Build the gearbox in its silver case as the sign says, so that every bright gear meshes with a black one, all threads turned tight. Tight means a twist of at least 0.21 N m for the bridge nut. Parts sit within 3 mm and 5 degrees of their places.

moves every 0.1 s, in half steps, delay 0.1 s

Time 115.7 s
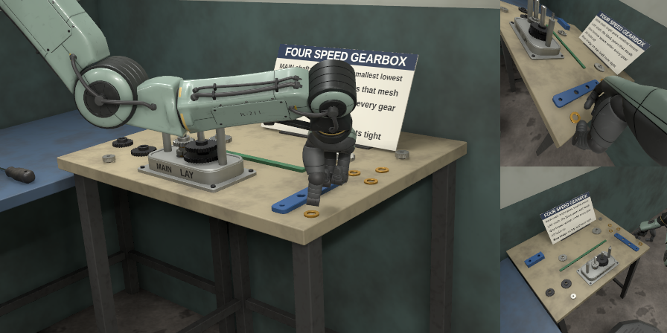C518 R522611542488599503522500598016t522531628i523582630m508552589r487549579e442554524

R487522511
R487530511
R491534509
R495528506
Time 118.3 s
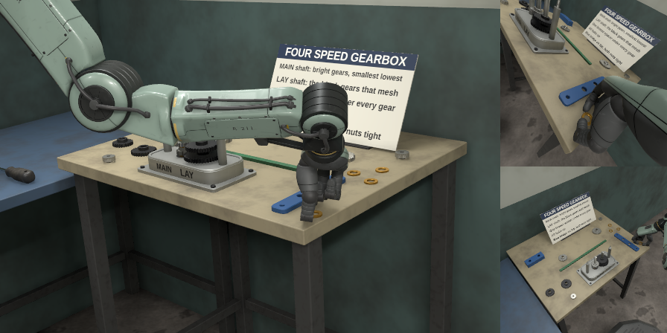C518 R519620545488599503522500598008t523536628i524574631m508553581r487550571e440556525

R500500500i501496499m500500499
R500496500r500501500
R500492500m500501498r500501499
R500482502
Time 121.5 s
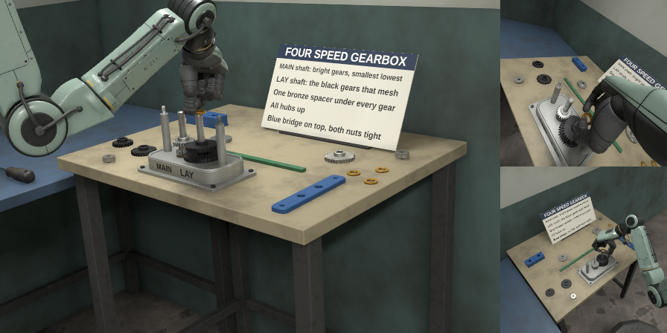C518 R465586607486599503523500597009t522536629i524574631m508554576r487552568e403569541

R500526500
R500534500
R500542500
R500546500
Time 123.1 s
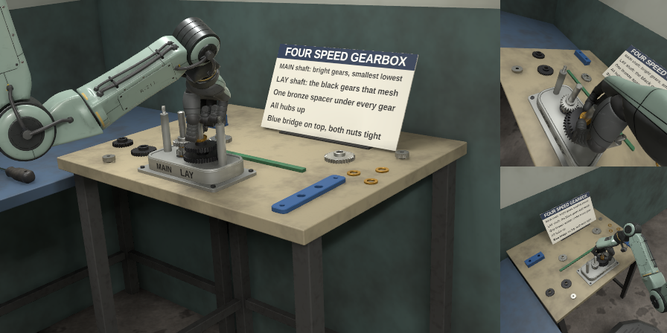C518 R466599607485599504523500597011t524534629i524574631m508554575r486552568e399570538

R496436502t500497500i500502499m500500499
R500424498t499495500i499507500m501498503r500499503
R527430491500502500500t499497500m500498508r500499506
R556448481500506500500t499500499m500498509r500499506
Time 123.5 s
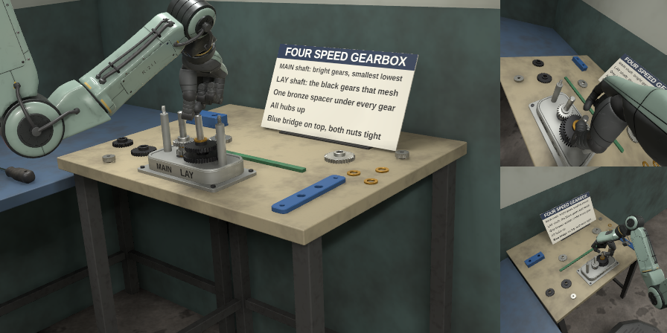C518 R466586607486599504523499597017t523530629i523579630m508553577r487551570e402569540

R583468472498508500500m500500507r500499506
R598482466498510500500m500501506r500498505
R602488462500510500500m500501505
R604490462500510498500r500499502
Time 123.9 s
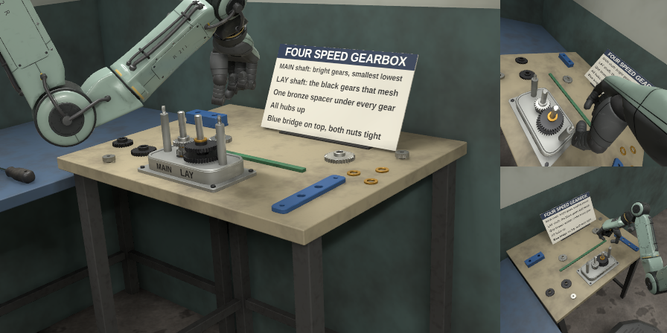C518 R485579600486599504530500595017t523531629i523581631m508552587r487549578e416566543

R604498462498512498500
R604506462498512498500r500500501
R600518464498512498500
R598528466498512496500
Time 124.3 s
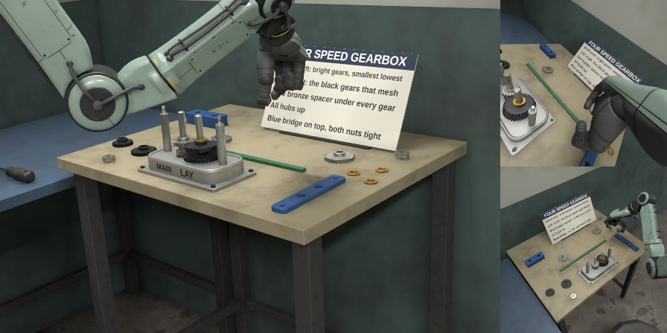C518 R511580591486599505539501592017t523531629i523581631m508553589r487548580e434558542

R594540465500512496500
R592550467500512496500
R590558469498512496500
R585562470498510496500
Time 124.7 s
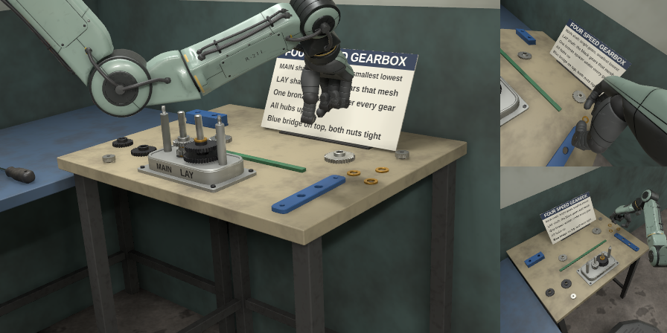C518 R529589584487599506546500589017t523531629i523581631m508553589r487548580e443554540

R575560471498510496500
R569556475498510496500
R560552482500508496500
R549548493500506496500
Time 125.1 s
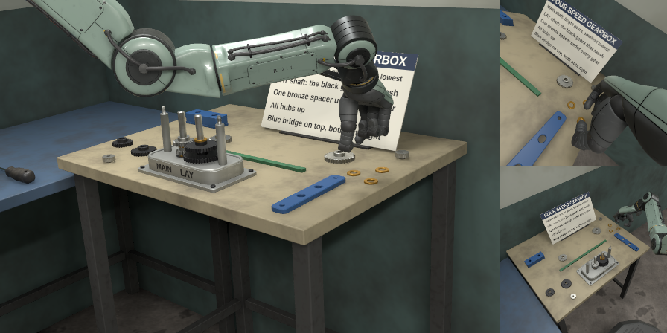C518 R546602578488599506552501586017t523531629i523581631m508553589r487548580e454545539

R534544503
R521538510
R511526511
R503512506
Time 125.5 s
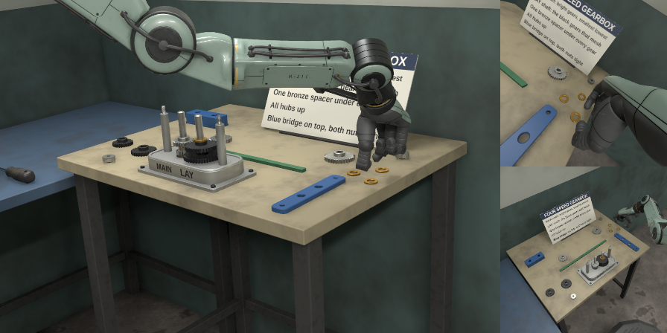C518 R553611578489599507553500585017t523531629i523581631m508553589r487548580e463537539

hold
hold
R498502502
R497512510
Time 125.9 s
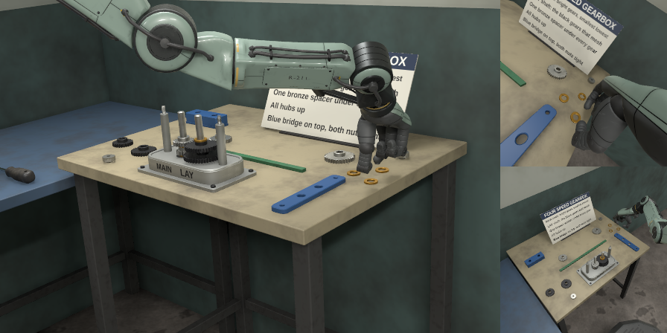C518 R553611579490599507553500585017t523531629i523581631m508553589r487548580e463536539

R494522516
R492530515
R493534511
R497528506
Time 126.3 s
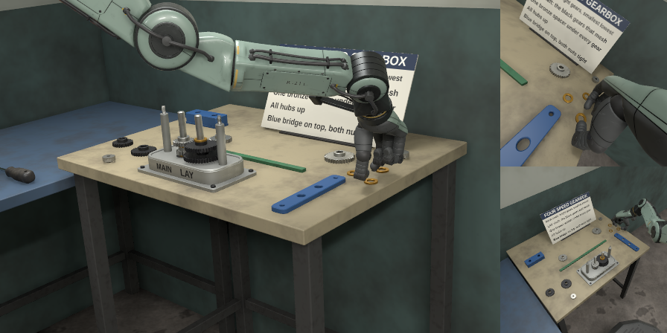C518 R552617582490599507553500585017t523531629i523581631m508553589r487548580e464536541

R500520502
hold
R500502500
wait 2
Rt499503500i500497500
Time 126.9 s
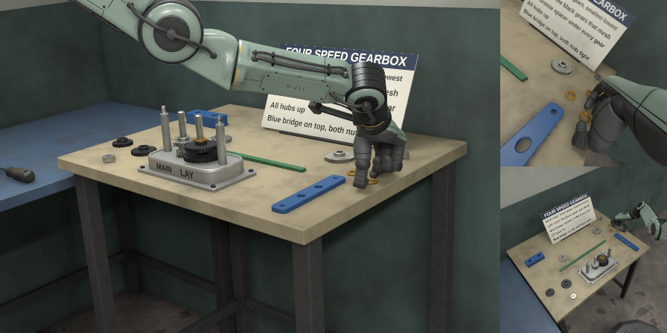C518 R551620582490599507553500585017t523531628i523581630m508553589r487548580e465533541

Rt499505500i500495500
hold
Rt500503500i500495500
Ri500495500
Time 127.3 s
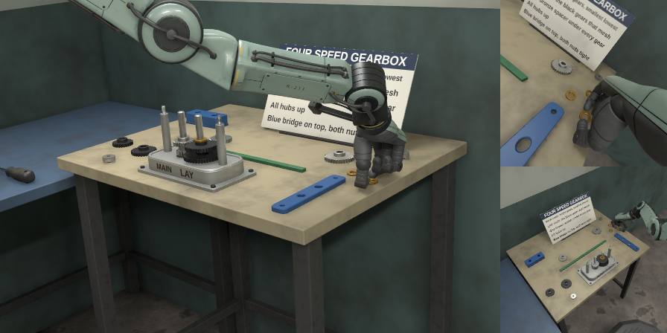C518 R551620582490599507553500585011t522535628i523577630m508553589r487548580e465533541

Rt500498500i500499500
Rt501500499i501498499m500500498r500500498
Rt501503498i501497498m500500496r500500496
hold
Rt500504499i500495499m500500496r500500496
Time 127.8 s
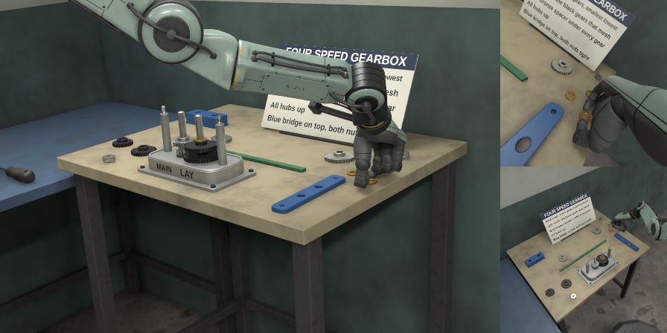C518 R551620582490599507553500585010t523535628i524576630m508553586r487548576e465534541

Ri500495498m500500496r500500497
Rm500500496r500500497
Rm500500496r500501497
hold
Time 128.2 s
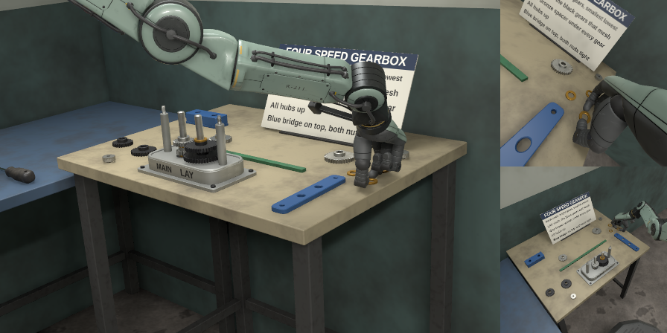C518 R551620582490599507553500585010t523535629i523576631m508553581r487548573e465534541

R500500500m500500497r500501497
R500496500i501495498m500500497r500501497
R500492500
R498484502m500501498r500501498
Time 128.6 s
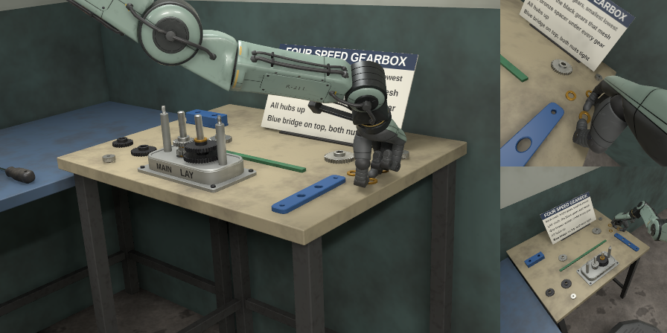C518 R551620582490599507553500585010t523535629i524576631m508553577r487550569e465534541

R494470501
R483464506
R469466513500498502500
R456470516500494502500
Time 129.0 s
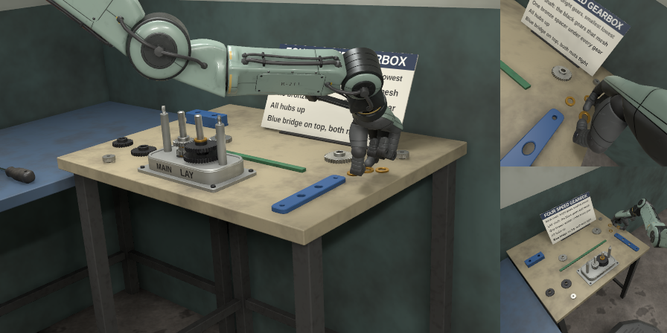C518 R548613583490599506553500585011t523535629i524576631m508554576r487551567e457542541

R450468519500494502500
R440466522500494502500
R429464525500492502500
R421460528502490502500
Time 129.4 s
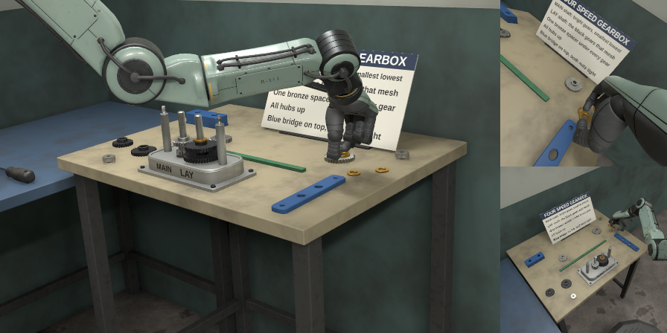C518 R537606587490599506549500587011t523535629i524576631m508554576r487551567e449549542

R416456532502490502500
R412456531500490502500
R412456533500490502500
R412454533502490504500
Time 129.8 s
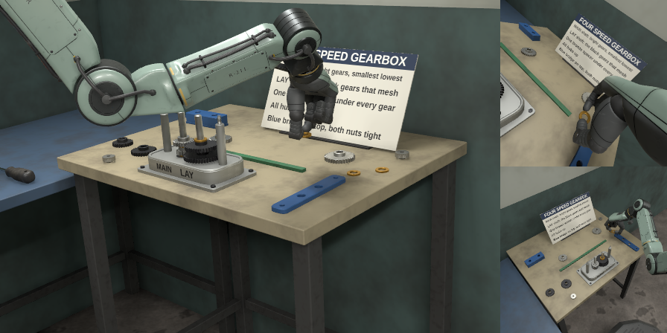C518 R515595595490599505542500591011t523535629i524576631m508554576r487551567e432560543

R412454531502490504500
R414456532500490504500
R414456534500490504500
R412456533502490502500
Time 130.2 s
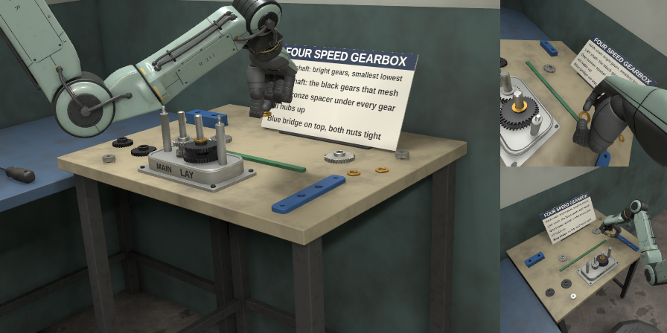C518 R496585602488599504536500593011t523535629i524576631m508554576r487551567e422563545

R410460533502490502500
R408470535500490504500
R406480537500490504500
R404494537502490504500
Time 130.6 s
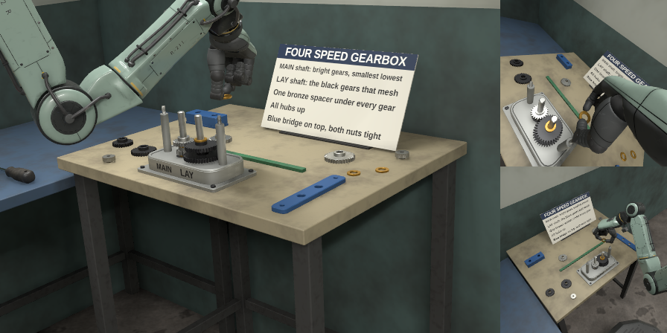C518 R476578610487599504530500596011t523535629i524576631m508554576r487551567e413566545

R406504535502490502500
R419512528502492502500
R438516522502494502500
R466524515
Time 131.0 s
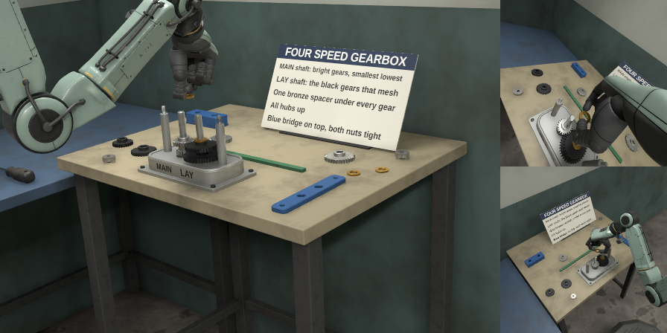C518 R458580616486599503524500597011t523535629i524576631m508554576r487551567e402569543

R489530505500498502500
R500520500
R500508500
hold
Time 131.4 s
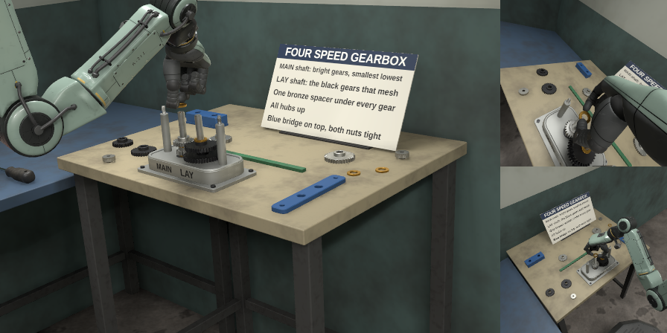C518 R457584617486599503523500597011t523535629i524576631m508554576r487551567e400569542

R500500500
hold
R502508500
R504516500
R502518498
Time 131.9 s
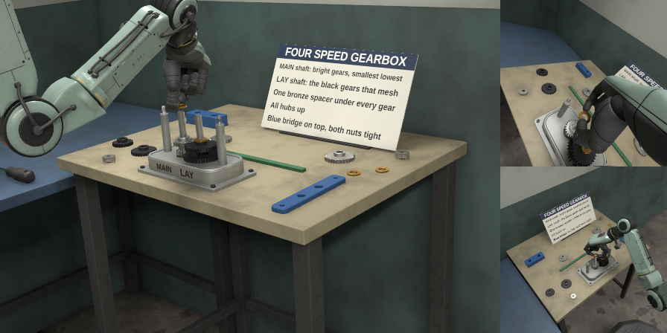C518 R457585617486599503523500597011t523535629i524576631m508554576r487551567e400569542

R500518500
R500526500
R500534500
R500542500
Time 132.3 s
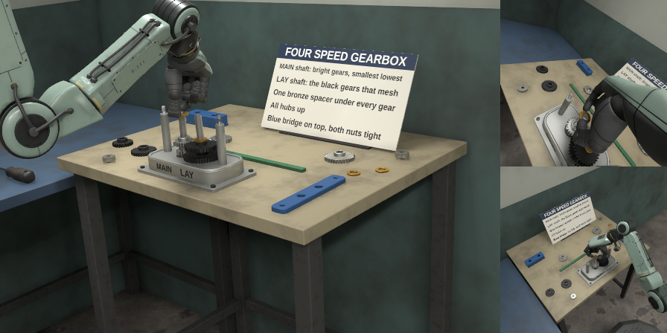C518 R457590617485599503523500597011t523535629i524576631m508554576r487551567e398570540

R500546500
R500536500t499504498r500501500
R500524500
R500512500t499503498
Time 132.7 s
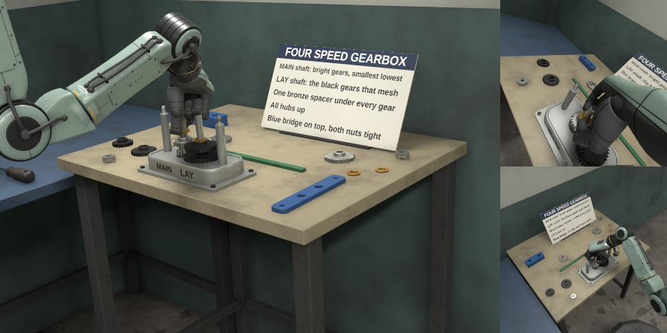C518 R457599617485599503523500597011t523535629i524576631m508554576r487551567e396570539

R500504500t499502499i501496499m500500501r500500501
Rm500499502r500499502
Rm500499503r500499502
Ri500497499m500500502
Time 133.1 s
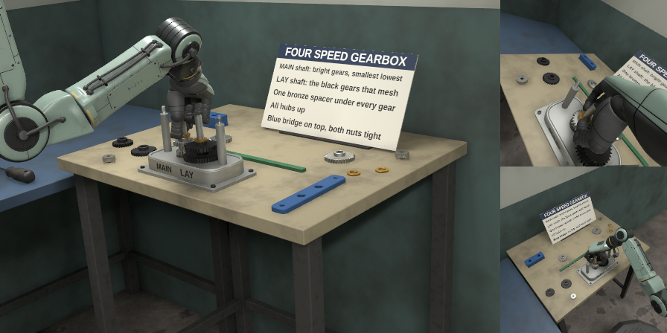C518 R457600617485599503523500597011t522535629i524575631m508554577r487551568e395570538

R500502500t500501499i500499499m500501500r500500499
Rt501500500i500501500m500501498r500501499
Rt500499500
R500496500t500498500i500501500
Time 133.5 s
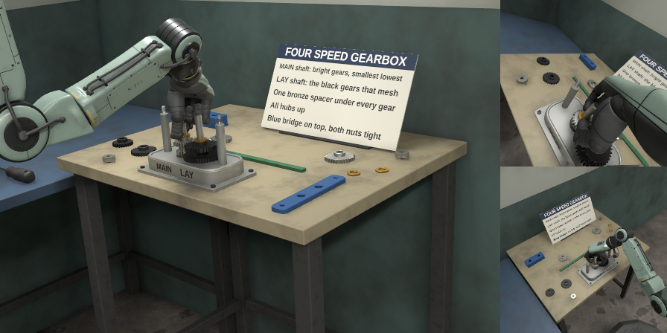C518 R457601617486599503523500597011t522535629i524576631m508554578r487551569e395570538

R500482500t500498500i500502500
R500466500t500497500i500503500
R500446500t500497500i499504500
R498430502t500498500m500499501
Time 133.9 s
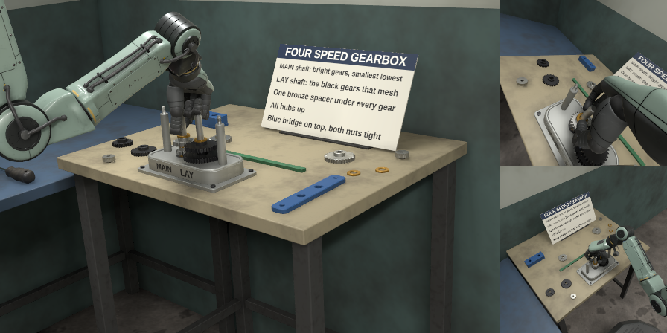C518 R457597617486599503523500597015t522532629i524578631m508554576r487552568e396570539

R491428513i499503500m500499506r500498505
R477436526i500501499m500498509r500499506
R457454548m500499509r500499506
R439478566500498500500t500501500m500500506r500499506
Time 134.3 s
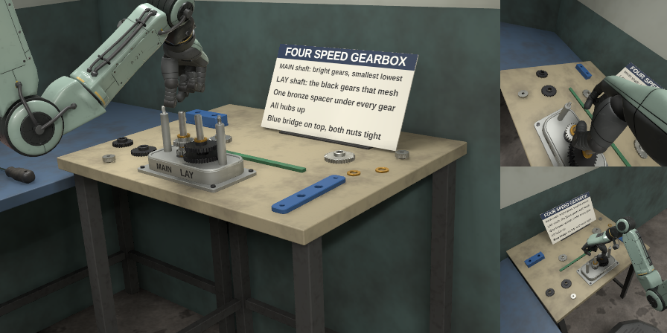C518 R453580621486599503523500597017t522530629i523582630m508552584r487550574e401569544

R437512570500498498500m500501504r500498505
R441542566
R446562559m500500501
R450572553502500498500
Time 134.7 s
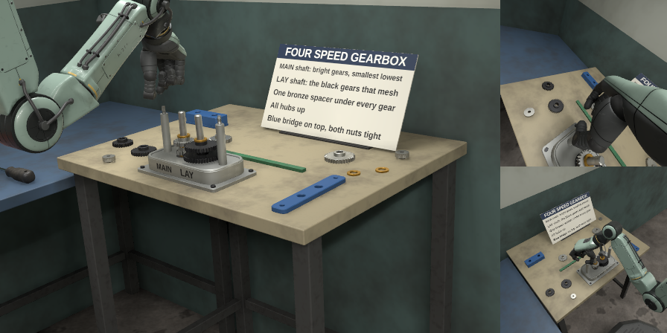C518 R441583634487599502522501597017t522531629i523581630m508553589r487548579e398569546

R455578552
R457574548500498498500
R470566539
R489554531
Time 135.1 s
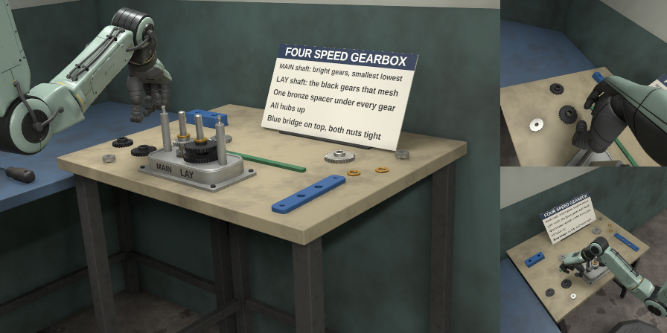C518 R431599646488599502521501598016t522531629i523581630m508553589r487548579e394570545

R504544522
R509534515
R507518507
R502506502
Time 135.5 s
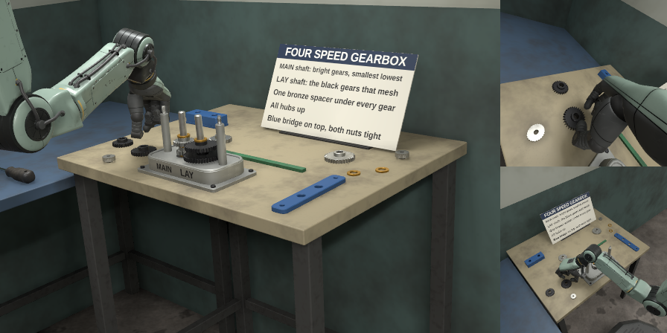C518 R430609652488599502521501598016t522531629i523581630m508553589r487548579e395569546

hold
hold
R495512506
R489524513
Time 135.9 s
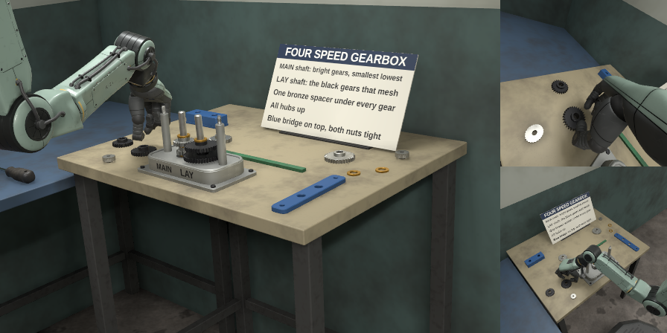C518 R430610652488599502521500598016t522531629i523581630m508553589r487548579e395569546

R487532513
R489534509
R493530505
R500520502
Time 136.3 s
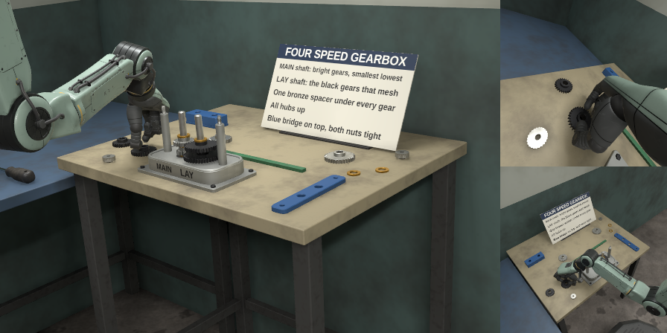C518 R428616655488599502521501598016t522531629i523581630m508553589r487548579e394569547

R502510500
R500506498
Ri499500501
Ri499500501
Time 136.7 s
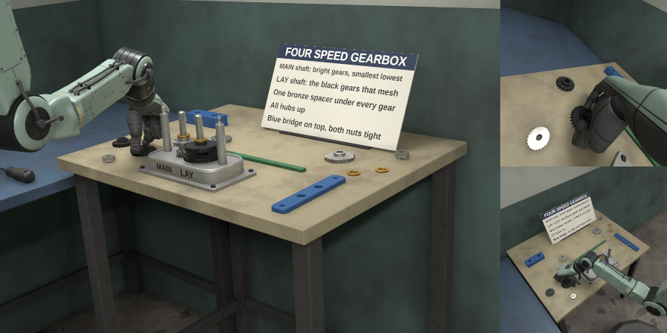C518 R428618655488599502521500598016t522532628i523581630m508552589r487548579e394569547

Rt500501501i500499501
Rt500505501i501496501
Rt500508500i501492500
Rt500505500i500495500
Rt500497500i500495500
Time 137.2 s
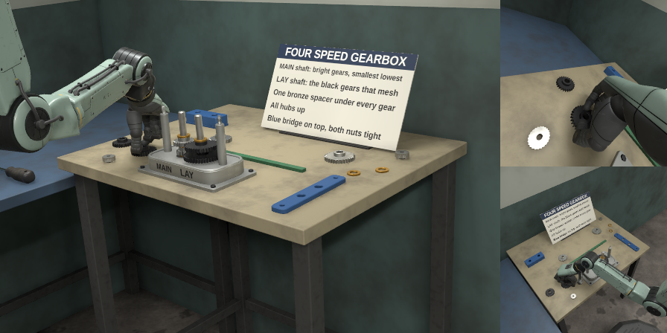C518 R428618655488599503521500598009t522536629i524576630m508552589r487548579e394569546

Rt501502498i501495498m500500499r500500499
Rt501508496i502490495m500500496r500500497
Rt501515494i502487493r500500496
Rm500500496
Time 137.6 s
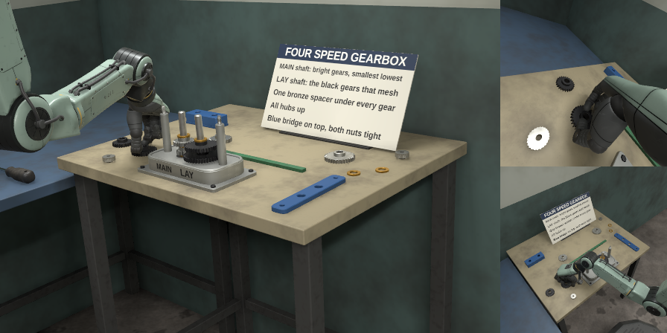C518 R428618655488599503521500598009t523536628i524575630m508553586r487548576e394569546

Rt501515494i503485493m500500496r500500497
Rm500500496r500500497
Rm500500496r500500497
Rm500500496r500501497
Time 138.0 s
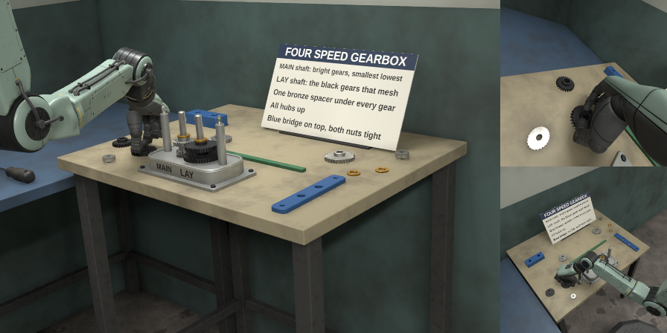C518 R428618655488599503521500598009t523536628i524575630m508553581r487548573e394569546

R500506498500500500500
R500504498m500501497r500501497
R500500498
R500494500
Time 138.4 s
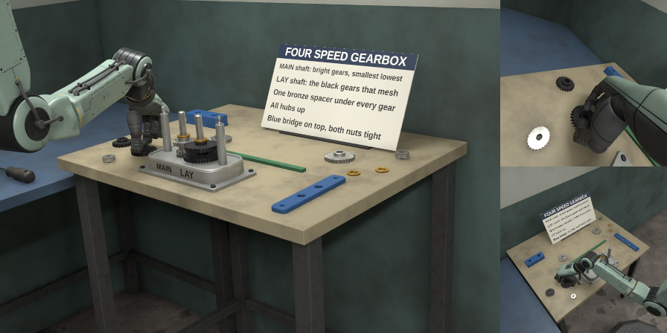C518 R428618655488599503521500598009t523536628i524575630m508553577r487550569e394569546

R500486500i502484492m500501499r500502499
R502470498
R505454494
R511430487
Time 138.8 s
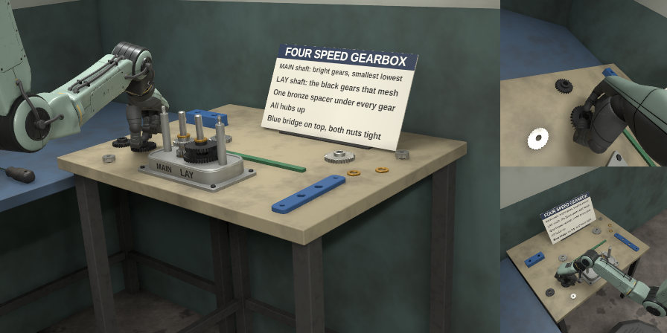C518 R428614654488599503521500598010t523536629i524574631m508554576r487551568e394569546

R520412478500498500500
R527402471
R532402465
R539410454498498500500
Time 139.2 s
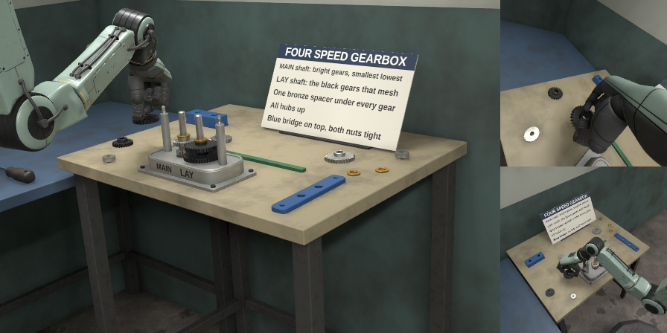C518 R433595649489599503521499598010t523536629i524574631m508554576r487552568e396569547

R548420442498496500500
R557434433
R564450426
R568466420498496500500
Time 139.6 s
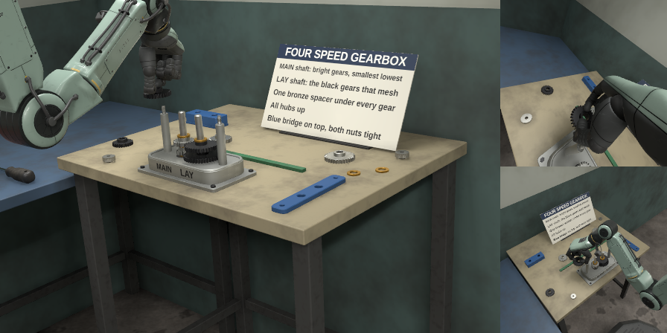C518 R445578634489599503519499598010t523536629i524574631m508554576r487552568e402568548

R570478419
R571494417
R569506416498498500500
R562514426
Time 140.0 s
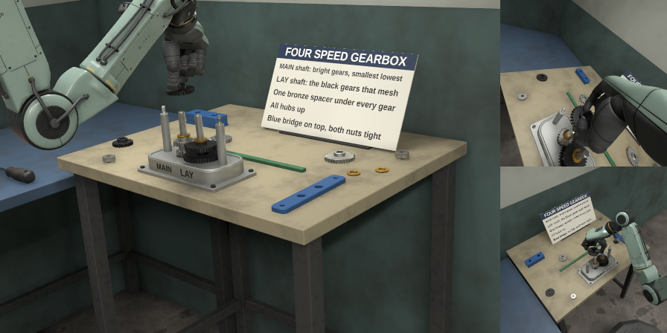C518 R461576615489599503517499599010t523536629i524574631m508554576r487552568e407568545

R550518443498498500500
R527526469
R509530489
R500520498
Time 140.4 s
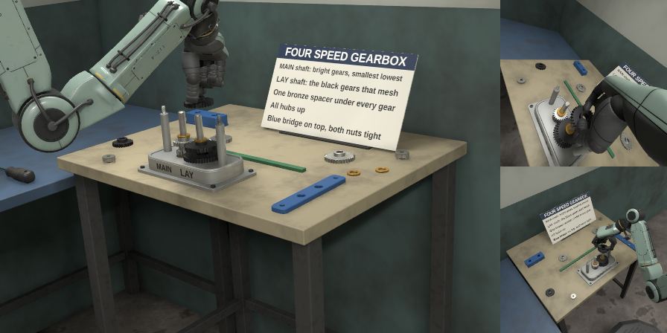C518 R467581607489599502516500599010t523536629i524574631m508554576r487552568e407568543

hold
hold
hold
R500508500
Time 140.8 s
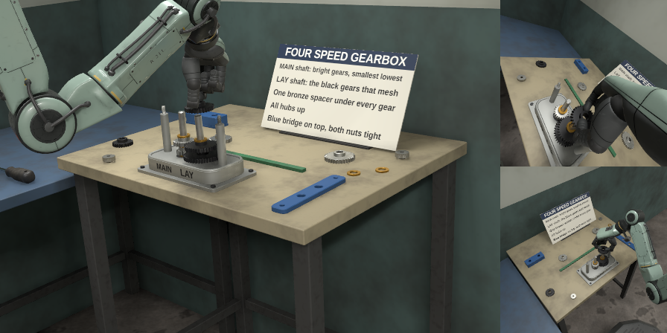C518 R467582607489599502516500599010t523536629i524574631m508554576r487552568e407568542

R498516502
R498516502
R500516500
R500524500
